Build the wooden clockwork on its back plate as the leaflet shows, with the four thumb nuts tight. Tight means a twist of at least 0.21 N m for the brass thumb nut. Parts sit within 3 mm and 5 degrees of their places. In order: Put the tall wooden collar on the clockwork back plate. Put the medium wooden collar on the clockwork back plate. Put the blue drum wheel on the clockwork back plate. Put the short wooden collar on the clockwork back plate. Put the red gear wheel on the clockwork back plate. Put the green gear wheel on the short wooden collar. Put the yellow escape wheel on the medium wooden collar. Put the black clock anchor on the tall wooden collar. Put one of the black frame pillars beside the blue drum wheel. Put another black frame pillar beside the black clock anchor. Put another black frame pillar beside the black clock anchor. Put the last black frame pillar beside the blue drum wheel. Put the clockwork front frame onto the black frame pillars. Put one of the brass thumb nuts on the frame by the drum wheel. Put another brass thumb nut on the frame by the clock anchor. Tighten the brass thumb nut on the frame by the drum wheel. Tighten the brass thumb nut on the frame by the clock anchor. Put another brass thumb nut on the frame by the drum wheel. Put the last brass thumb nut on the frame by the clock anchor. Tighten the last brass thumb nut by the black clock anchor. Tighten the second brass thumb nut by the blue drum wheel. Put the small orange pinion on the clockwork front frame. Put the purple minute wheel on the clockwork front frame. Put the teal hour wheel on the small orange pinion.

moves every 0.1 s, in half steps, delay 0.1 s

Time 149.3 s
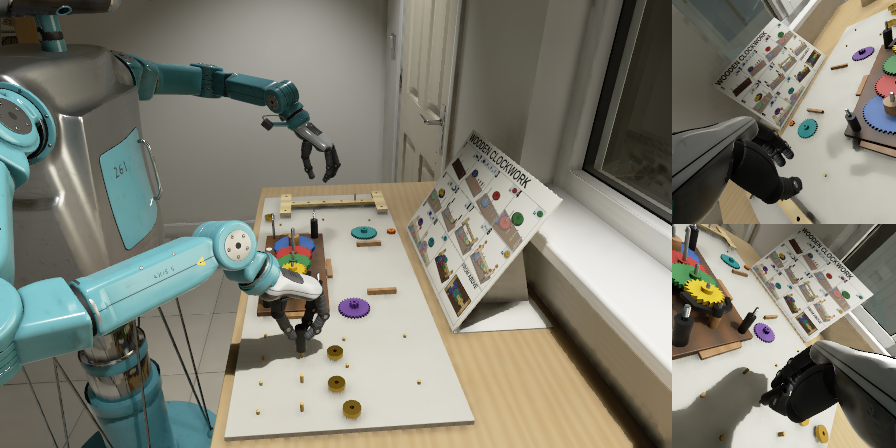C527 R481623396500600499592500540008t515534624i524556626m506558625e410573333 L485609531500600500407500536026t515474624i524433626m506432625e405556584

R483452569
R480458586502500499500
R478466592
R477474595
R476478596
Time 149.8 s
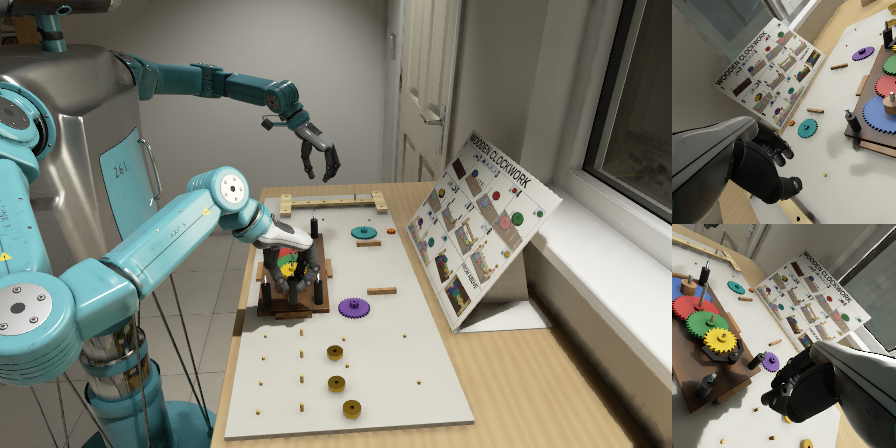C527 R476612415501600500592499540008t515534624i524556626m506558625e419578342 L485609531500600500407500536026t515474624i524433626m506432625e405556584

R477482598
R477484598502500499500
R477488598
R477490598e541512591
R477490598
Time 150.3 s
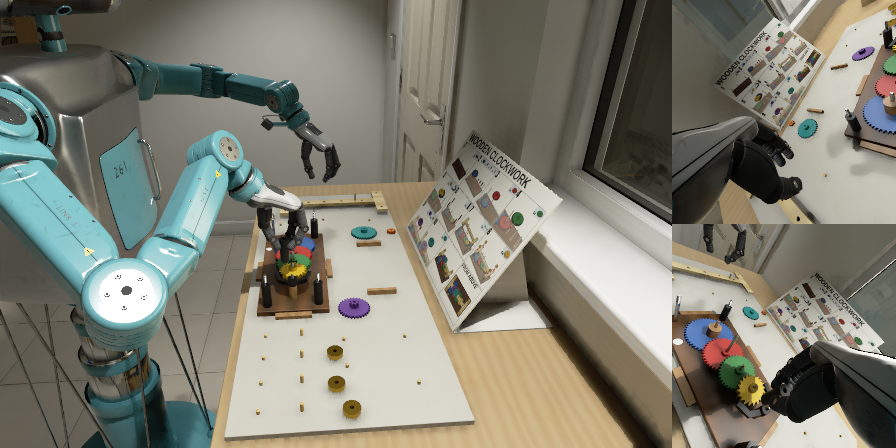C527 R470607441501600501592499540008t515534624i524556626m506558625e433587364 L485609531500600500407500536026t515474624i524433626m506432625e405556584

R475492599500498497500
R474494597
R475494599e525488593
R475498599e526476587
R477500598502500499500e514480588
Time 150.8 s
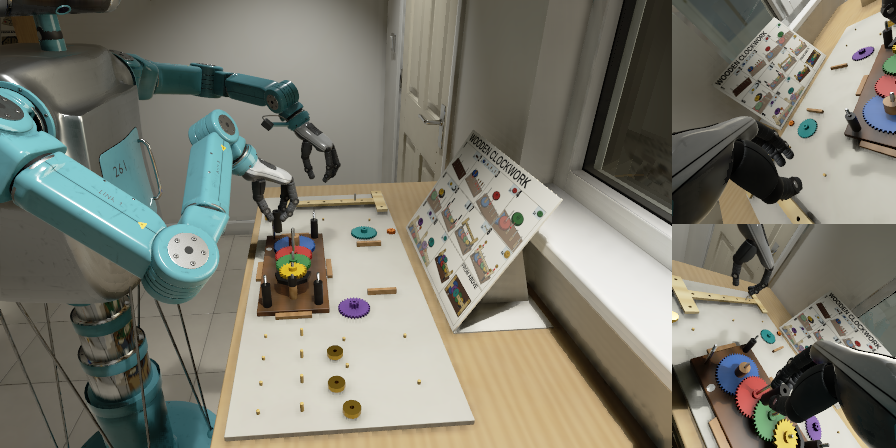C527 R464605468502600501591498541008t515534624i524556626m506558625e441587390 L485609531500600500407500536026t515474624i524433626m506432625e405556584

R477502595
R478504582502500499500e498488576
R482506567e505474555
R490508544502500499500e507474534
R494508526e503484518
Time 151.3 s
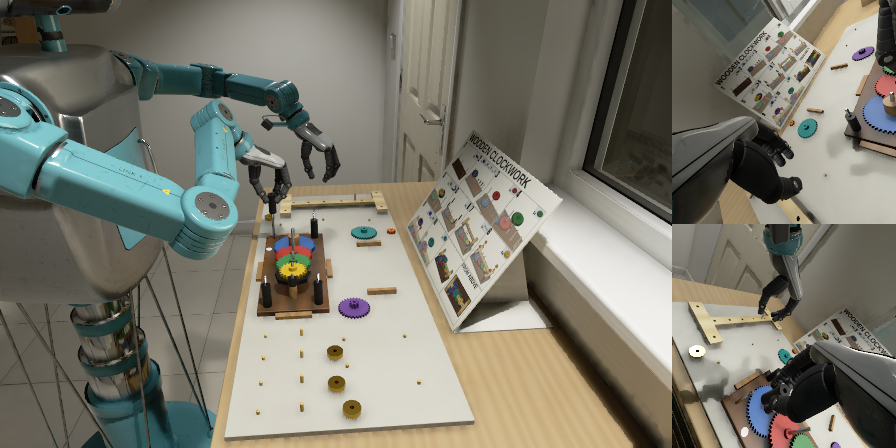C527 R458606493503600501591497541008t515534624i524556626m506558625e443580413 L485609531500600500407500536026t515474624i524433626m506432625e405556584

R497506512e502494506
hold
hold
hold
hold
hold
